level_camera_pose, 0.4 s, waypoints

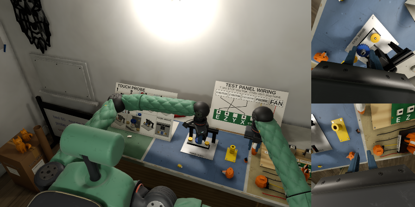R 443 913 826, 0 100 0, 92 0 -38, 23. L 196 974 962, 1 100 0, -9 0 100, 39. Base. Camera 1078, -3 60 80, 100 5 0
R611728457500600500592500462023 L549743490501600500491500600039 B500500500

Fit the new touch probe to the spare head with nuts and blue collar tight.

L549743490500600500464500593054
